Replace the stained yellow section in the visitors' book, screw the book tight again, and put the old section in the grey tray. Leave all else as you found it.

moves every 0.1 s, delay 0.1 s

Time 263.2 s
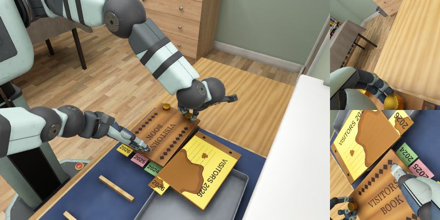C543 R483616357571504570521594473025t546587562i522621581m504629585r486619585e414551282 L518634383500600500527500404022t513477604i520441605m505444605r492467555e475542375

Rm497505493 L498499501499557499500t500489497i499506498m500506498r500500497
Rr500499500 L498499501499557500500
Rm497505494r500502497 L499499502500556500500i500507498r500500498
Rm496506493 L499500501500556500500r500500498
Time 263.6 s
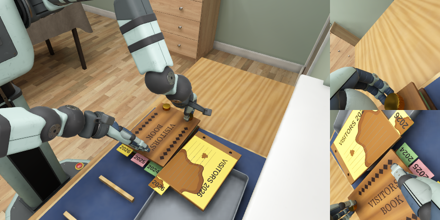C543 R483617357571504570521594473025t546587562i522621581m504629585r486618587e414551282 L518634383500600500446500416020t514476604i520441605m505444605r492467552e472526378

Rm496505494 L499500501499556500500t499490498i499507499r500500498
Rm496506492 L499500501499555500500
Rm496504494 L499500501499553500500r500499498
L500500500499550500500
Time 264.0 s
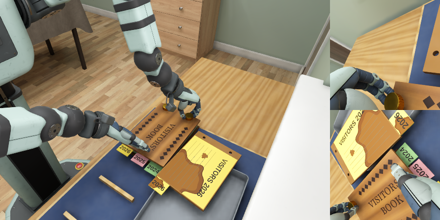C543 R483616357571504570521594473026t546587562i522621581m504629586r486619585e414551282 L518634384500600500402500482020t514475604i520441606m505444605r492466550e474519388

Rm496505493 L500500500499546499500
Rm497503496 L500499500499531499500
Rm496506491 Lt499491497i499508498m500507498r500499499
Rm496504494
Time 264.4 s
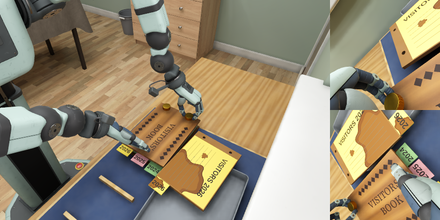C543 R483617357571504570521594473025t546587562i522621581m504628587r486619585e414551282 L518634384501600500406501535020t513475604i520441606m505444605r492465548e477519399

Rm496506492
Rm497506491 Lt500492498i500506499m500506498r500499499
Lt500497499i500502499m500502499
Rm497505493 L498500500500498500500t501500500i500499500m500499500r500501500
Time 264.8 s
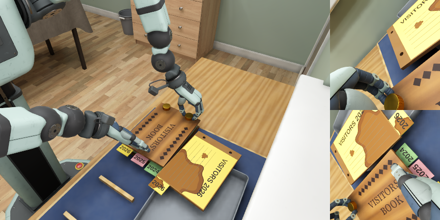C543 R483616357571504570521594473025t546587562i522621581m503629586r486619585e414551282 L519634384500600500407501536020t512476604i520442605m505444605r491464547e477519399

Rm497503495 L498500499500484501500t500501500r500501501
Rm497506491 L498500499501467501500i499499500
Rm496503495 L498500499501456500500t500501500m500499500
Rm496506489 L498499500501450500500t500502500i500498500m500498500
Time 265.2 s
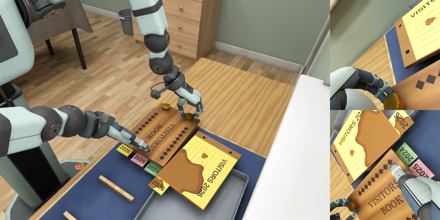C543 R483617357571504570521594473025t546587562i522621581m504628587r486619585e414551282 L518634384499600500400499505024t513477604i520439605m505442606r491465548e474519390

Rm496506489 L499499500501446500500t500504500i500496500m500497499
Rm497507488 L500499500502444499500i500497500
Rm497506488 L500499499502443499500t500503500i500499500r500501502
Rr500499500 L500499498501443499500t500502500i500502500m500499500r500501505
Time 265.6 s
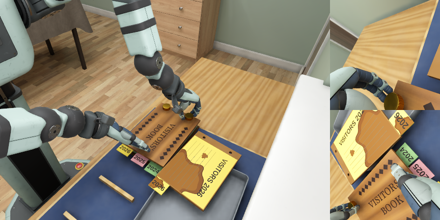C543 R483616357571503570521594474025t546587562i522621581m504629586r486619585e414551282 L518634384500600500427500432030t512480604i520436605m505439605r491465548e473526379

Rr499502497 L500499498501443500500
Rm497508486 L500499499501443500500t500502501r500500505
Rm497506492 L499499500501443500500
Rm497506493 L499500500500443500500
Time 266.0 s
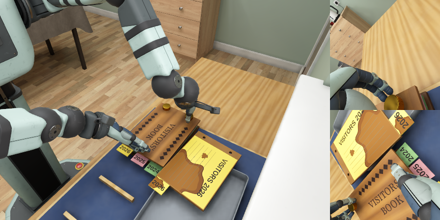C543 R483617357571503570521594474025t546587562i522621581m504628582r485619586e414551282 L519633383500600501502501400032t512483604i520438605m505438605r492466554e475541375

Rm497506494r500503496e500501499 L500500499500450500500r500500501e499549493
Rm497506495 L499499497500472500500
hold
hold
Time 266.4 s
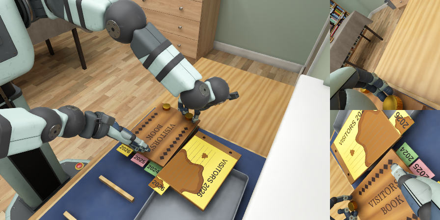C543 R483617357571504570521594474025t546587562i522621581m504629584r485619585e414551282 L519634382500600501556501417032t512483605i520438605m505438605r492466555e475554374

Rm497505494 L499499501
Lt500496500i500503500m500502501
Lt500494500i500505500m500504501
Rm497507491 L499500501t500494500i500505500m500505500
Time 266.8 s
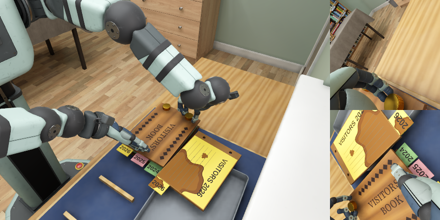C543 R483617357571504570521594474025t546587562i522621581m504629585r485619585e414551282 L519633382500600501556501417027t512480605i520440606m505440606r492466555e475554374

Lt500495500i500501500m500506500
Rm497507492 L498500501499501500500t501497499i500502499m500501499
Lt501493498i500504499m500502499r500500498
Rm496505494r500499500 L499500500500507500500t501492497i500505499m500503498
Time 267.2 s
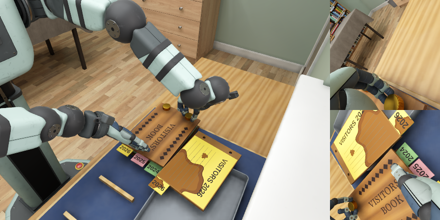C543 R483616357571504570521594474026t546587562i522621581m504629585r485619585e414551282 L518634383500600500555500417022t513477605i520442605m505443605r492466555e475553374

Rm496504494r500502497 L498500501500527500500t500491498i499505499m500504499r500500498
Rm496505493 L498499502500545500500i499505499r500500498
L497498502500554500500t500491498i499505499r500500498
Rm497505493 L498499501499557500500t500489497i499506499m500504499r500500498
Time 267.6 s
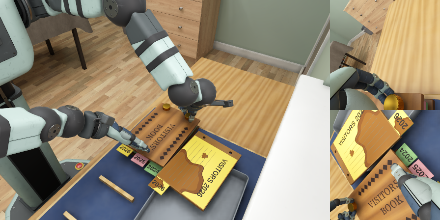C543 R483616357571504570521594474025t546587562i522621581m503629586r486619586e414551282 L518634383500600501502501400021t513477605i520443605m505444605r492466552e475539376

L498500502499557500500t500488497r500500498
L498500502499557500500t500488496r500500498
L498500502499556500500i499507498m500505498r500500498
L499500503499556500500t499489497r500499498
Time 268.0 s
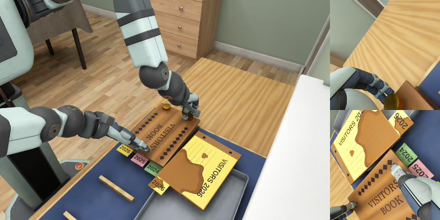C543 R483617357571504570521594473025t546587562i522621581m504629586r486619585e414551282 L518634383500600500427500432020t514475604i520442606m505443605r492466550e473525381

L499500503499555499500
L499500502499553499500
L500500502500549500500r500499499
L500499502500547500500
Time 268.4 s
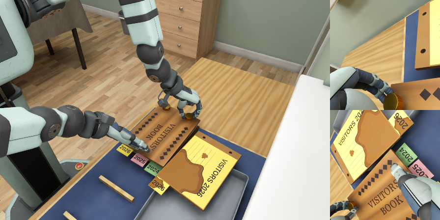C543 R483617357571504570521594473025t546587562i522621581m504629586r486619585e414551282 L518634384500600500400500503020t513475604i520441605m505443605r492465548e476519393

L501499502500537499500
L500499501499520499500
L500499501
hold
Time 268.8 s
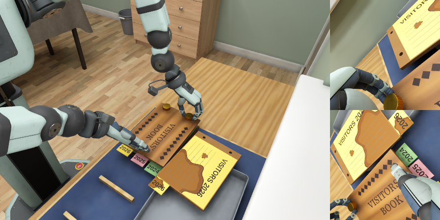C543 R483617357571504570521594473025t546587562i522621581m504629586r486619585e414551282 L518634384501600499407501536020t513475604i520442605m505443605r492464547e478519402

hold
Rm496505494 Lt499494498i500504499m500503499
L499499501501496500500t500499500i500501500m500501500
L499500501501480501500t500501500i500499500m500499500
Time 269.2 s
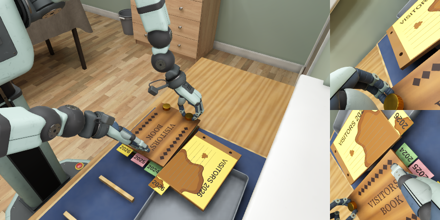C543 R483616357571504570521594473025t546587562i522621581m504629586r486619585e414551282 L518634384501600500406501534021t513476604i520441605m505443605r492464547e478519401

Rm496506492 L498500500501464501500
L498500500501455500500t500501500i499499500m500499500
Rm496505493 L499499499501450500500t500501500m500498500
Rr500499500 L499499499501445499500t500503500i500497500m500496500
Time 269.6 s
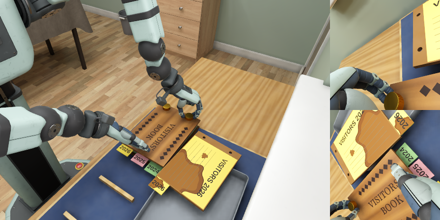C543 R483616357571504570521594473026t546587562i522621581m504629586r486619585e414551282 L518634384499600500404499474025t513477604i519439605m505441605r492464547e474521388

Rr500502497 L499499499501444499500t500503500m500498500
L499499498501443500500i500499500
L500500498501443500500t500503500i500501500r500501503
L500500499501443500500r500502505
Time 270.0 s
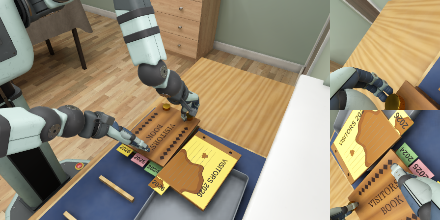C543 R483616357571504570521594473025t546587562i522621581m504629586r486619586e414551282 L518634383500600500455500411030t513481604i520437606m505439605r492464548e474530379

L500500500501443500500r500502505
L500500500501444500500m500499500r500501504
L500500500500446500500t500501500r500500503e499551488
Re501503500 L500499498499454500500e497541493
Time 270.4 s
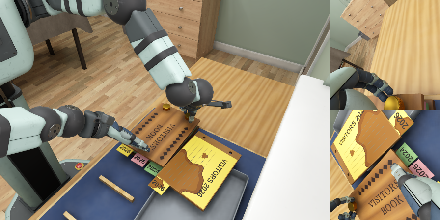C543 R483616357571504570521594473025t546587562i522621581m503629586r486619585e414551282 L518634383500600501536501407031t513482604i520438605m506438605r492466554e475549375

L500498498499475500500
Lr500500501
Rm497505493 L498499500
L498500500500500500500
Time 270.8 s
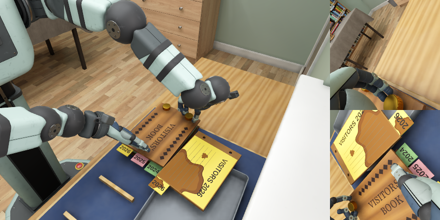C543 R483616357571504570521594473025t546587562i522621581m504629586r486619585e414551282 L519634382500600500556500417032t513483604i520438605m506438605r492466555e475554374

hold
Rm497505492
L499499501t500498500i500503500m500502500
Rm497504493 Lt500495500i500506500m500505500
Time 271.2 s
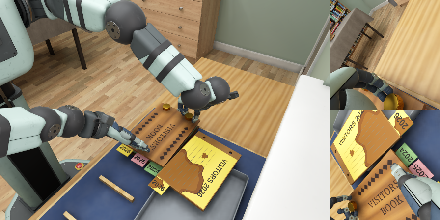C543 R483617357571504570521594473025t546587562i522621581m504628585r486619585e414551282 L519634382500600500556500417031t513482604i520439606m506438605r492466555e475554374

Rm497505493 Lm500505500
Rm497505494 L498499501500501500500t500496500i500501500m500505500
Rm497507491 Lt500501500i500502500m500501500
Lt500496499i500505499m500502499r500500499
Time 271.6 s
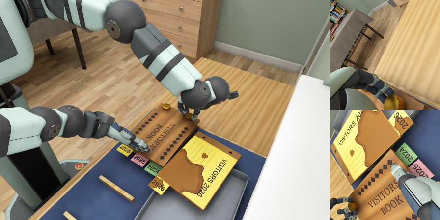C543 R483617357571504570521594473025t546587562i522621581m504629585r486619585e414551282 L519634383500600500555500417024t513478604i520441606m506443606r492466555e475553374

Rm496506492 L499500500500507500500t501492498i499506498m500504498r500500497
Rr500499500 L498500501500528500500
Rr500502497 L498499501500547500500t500492498i499506499m500505499r500500498
Rm496506493 L497499501500556500500t500491498r500500498e498453507
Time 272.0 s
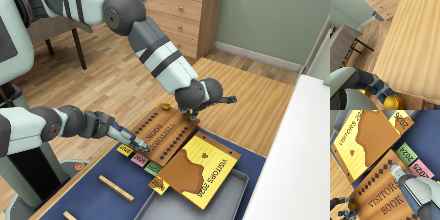C543 R483616357571504570521594474025t546587562i522621581m503629584r486618587e414551282 L518634383500600501521501402021t514477604i520443605m505444605r492466553e475544375

Rr499504495 L497499501499558500500t499490498i500507499r500500498
Rm497504495 L498500502499557500500t499488497m500505498r500500498
Rm497503496 L498500502499556500500i499508498r500500498
L498500502499556500500r500500498
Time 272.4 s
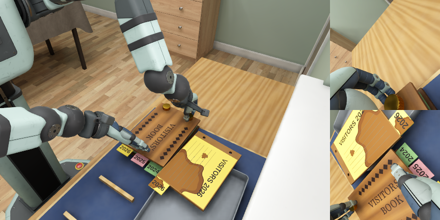C543 R483617357571504570521594473025t546587562i522621581m504629586r485619585e414551282 L518634383500600500440500420020t514477604i520443606m506444605r492466550e473527379

L498500502500556500500r500499498
L499500503500554500500r500499498
L499500502499552500500
L499500502499549500500
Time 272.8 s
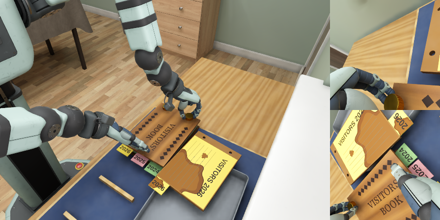C543 R483617357571504570521594473025t546587562i522621581m504628586r485619585e414551282 L518634384500600500401500487020t513476604i520442606m506443605r492465548e474519389

Rm496505494 L500500502499546500500t499490497r500499499e510498534
L500500502500536499500
L500499502500518499500
Rm496504495
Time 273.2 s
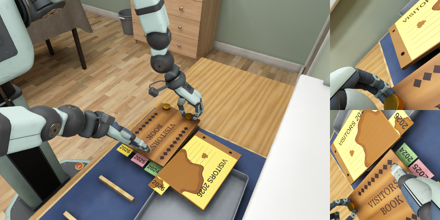C543 R483617357571504570521594473025t546587562i522621581m504629586r485619585e414551282 L518634384501600499407501535021t513476604i520442606m506443605r492464547e477519399

Rm496503495r500499500
Rm496504493r500502497
Rm497504494r500503496 Lt500495499i499504499m500503499
L499500502t500499500i500499500m500499500
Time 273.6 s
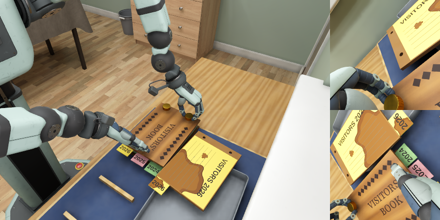C543 R483617357571504570521594473025t546587562i522621581m503628586r485618586e414551282 L519634384501600499407501536021t513476604i520443606m506443605r492464547e477519399

L499500502500490501500t500501500
L498500501501472501500i500499500m500499500
L497500500501458500500t500501500m500499500
L498500499501451500500t500502500i499500500
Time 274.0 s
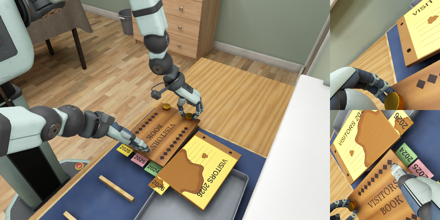C543 R483617357571504570521594473025t546587562i522621581m504628585r485619585e414551282 L518634384500600499400500501024t513477604i521440606m506441605r492464547e475519391

L499499499501448500500t500504500i499497500m500496500
Rm496504496 L499499499501445500500m500497500
L499499498501443499500
Rm496505494 L500499498501443499500t500502500i500500499r500501504
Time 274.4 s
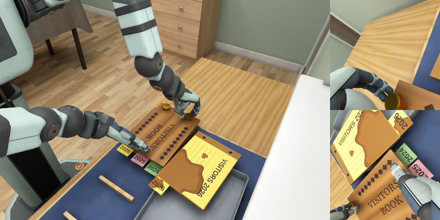C543 R483617357571504570521594473025t546587562i522621581m504628587r485619585e414551282 L518634384500600500430500429031t513481604i520437606m506438605r492464547e473525380

Rm496505493 L500499499501444500500
Rm496506491 L500500499501444500500i500501500r500500505
Rm496506492 L500500499501444501500t500501500r500501505
L500500500501444501500i500501500
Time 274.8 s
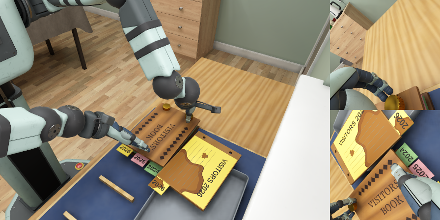C543 R483617357571504570521594473025t546587562i522621581m504629586r485619585e414551282 L518634383500600501506501400032t513482604i520438606m506438605r492465553e475540376

Rm496505493 L500499500500447500500
Rm496506491r500499500 L499499498499465500500r500500501
Rm496506492r500502497 L499499498499486500500r500500501
hold
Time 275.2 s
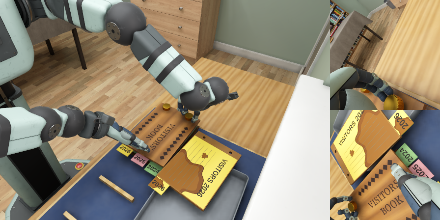C543 R483616357571504570521594473025t546587562i522621581m503629586r486618587e414551282 L519634383500600500556500417031t513483604i520439605m506438605r492466555e475555374

Rm496505493 L499499500
Rm496505492
Li500501500m500501500
Lt500496500i500505500m500505500
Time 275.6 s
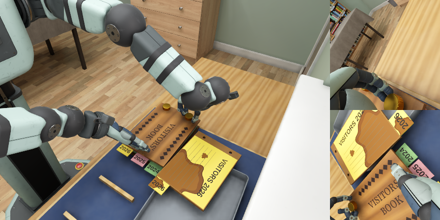C543 R483617357571504570521594473025t546587562i522621581m504628585r486619585e414551282 L519634382500600500556500417031t513483604i520439605m506438605r492466555e475555374

hold
Rm497506492 Lt500496500i500503500m500505500
L499499500t500497501i500499500m500501500
Rm496506492 L499499500500501500500t500497501
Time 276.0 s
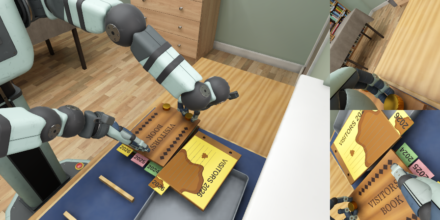C543 R483617357571504570521594473025t546587562i522621581m504629585r486619585e414551282 L519634383500600500556500417024t513478604i520441606m506442606r492466555e475555374

L499499500500502500500t500499499i500503499m499503499
L498499501500517500500t500494498i500507499m499506498r500500498
L498499502500538500500t501490496i499508498m499508497e502464504
L498499501500551500500t501489497m500506498r500500497
